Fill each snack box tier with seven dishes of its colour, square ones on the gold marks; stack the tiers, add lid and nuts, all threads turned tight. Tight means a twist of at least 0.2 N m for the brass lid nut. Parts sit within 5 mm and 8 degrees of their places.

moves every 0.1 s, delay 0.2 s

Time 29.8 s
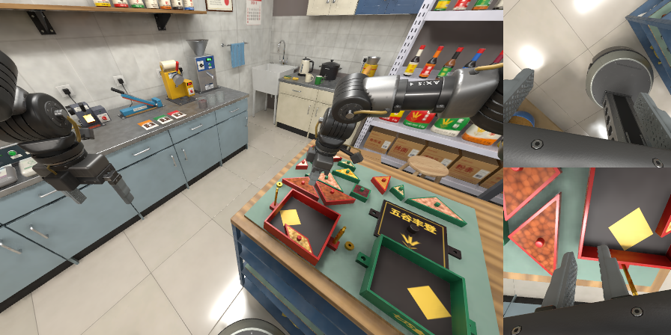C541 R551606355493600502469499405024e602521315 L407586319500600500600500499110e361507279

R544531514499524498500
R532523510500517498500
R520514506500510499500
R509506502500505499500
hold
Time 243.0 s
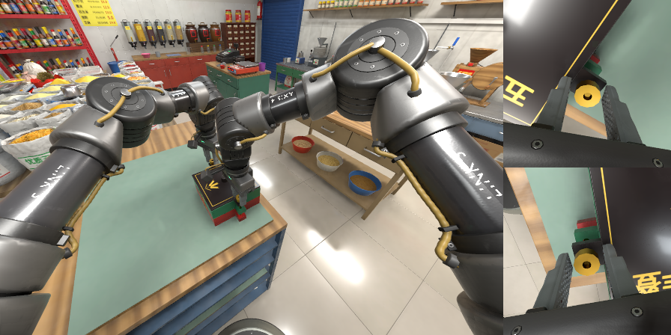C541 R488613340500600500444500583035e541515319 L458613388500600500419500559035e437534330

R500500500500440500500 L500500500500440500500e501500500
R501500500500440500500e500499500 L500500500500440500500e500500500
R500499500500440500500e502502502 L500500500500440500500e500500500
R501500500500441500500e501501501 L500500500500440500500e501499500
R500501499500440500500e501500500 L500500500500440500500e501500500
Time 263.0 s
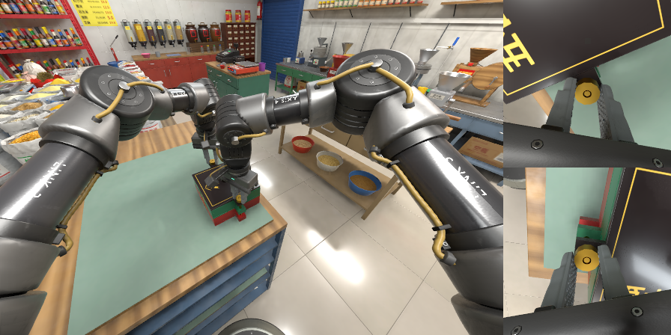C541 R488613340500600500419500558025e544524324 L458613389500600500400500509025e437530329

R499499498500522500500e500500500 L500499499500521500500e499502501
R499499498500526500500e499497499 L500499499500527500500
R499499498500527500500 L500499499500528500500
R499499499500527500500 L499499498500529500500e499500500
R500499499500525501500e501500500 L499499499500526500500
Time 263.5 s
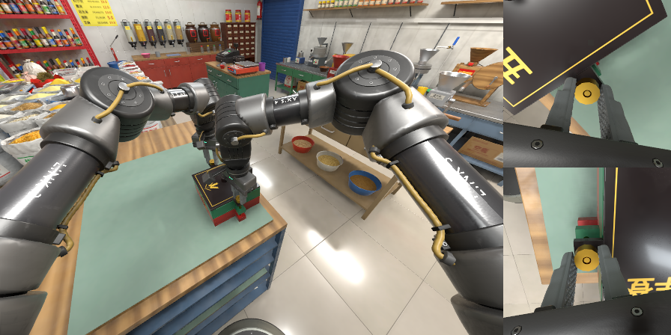C541 R488613340500600500435500576025e544524323 L458613388500600500405500532025e436530329

R500499499500517501500 L500499500500516500500
hold
hold
hold
hold
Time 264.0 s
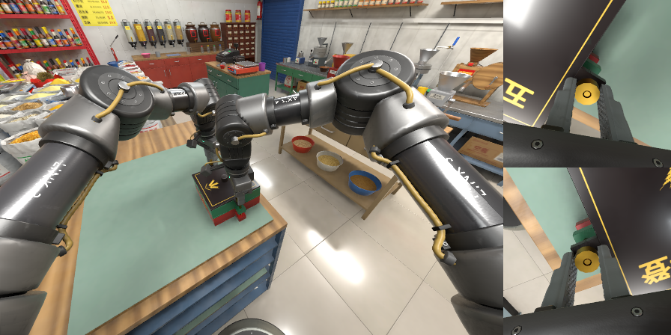C541 R488613340500600500464500593024e545524324 L458613388500600500421500562025e437530329

hold
L500498499
hold
hold
R501499499500501500515 L500498499500501500515
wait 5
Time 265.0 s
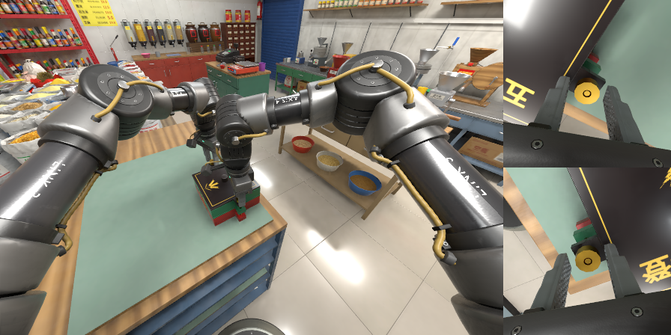C541 R488613340500600500465500594038e545524324 L458613388500600500422500562039e437530329

R499497501 L500497500
R500490500 L500490500
R504479498e503482494 L497478498
R510466496e509467488 L490466496
R520458493e520461486 L480458492
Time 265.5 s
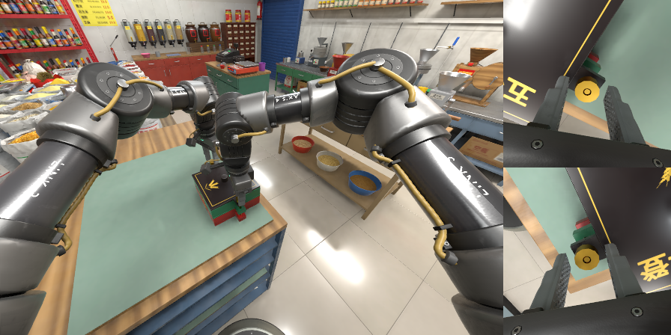C541 R488611340500600500465500594039e545523323 L458611388500600500422500563040e437528328

R530457488 L470457489
R531464488 L469463489
R525475492e525480490 L476475492500500500500
R515487496e512485491 L486487495
R506495499
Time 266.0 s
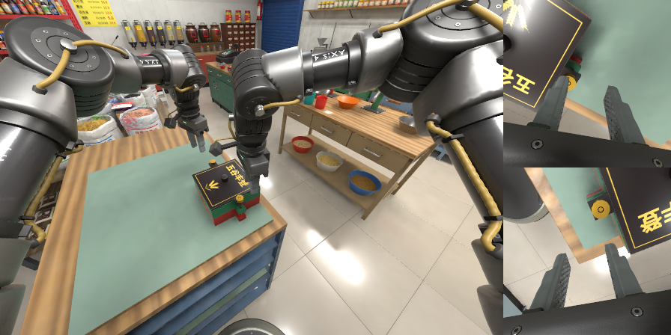C541 R498593337499600501465499594039e557507318 L448593385500600500422500563040e428514323

hold
hold
hold
hold
hold
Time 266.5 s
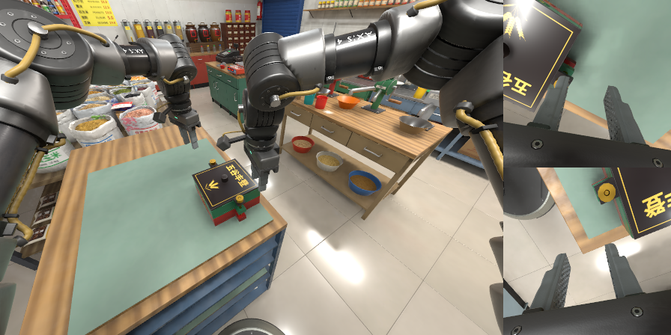C541 R503588335500600500465500594039e561503315 L443588383500600500422500563040e425512322

hold
hold
hold
L500500500
hold
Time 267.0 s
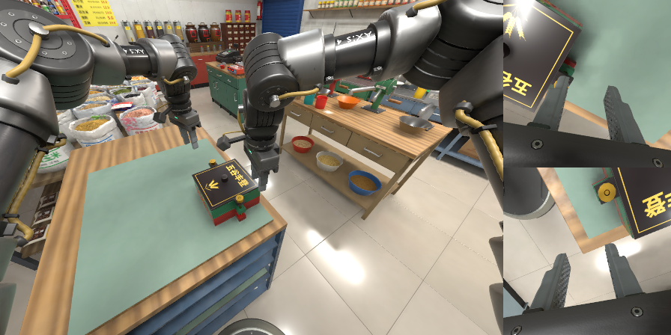C541 R503588335500600500465500594039e561503315 L443588383500600500422500563040e425512322

L500500500
hold
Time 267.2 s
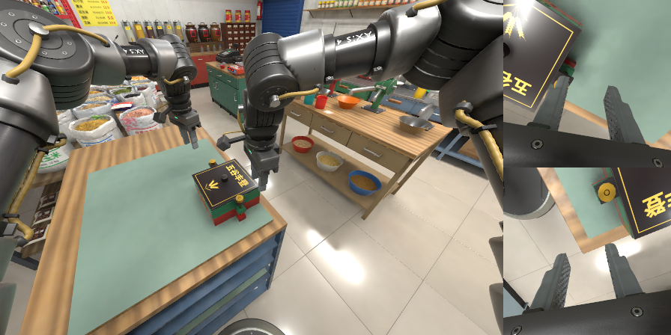C541 R503588335500600500465500594039e561503315 L443588383500600500422500563040e425512322

hold
hold
hold
hold
hold
hold
hold
hold
hold
hold
L500500500
done
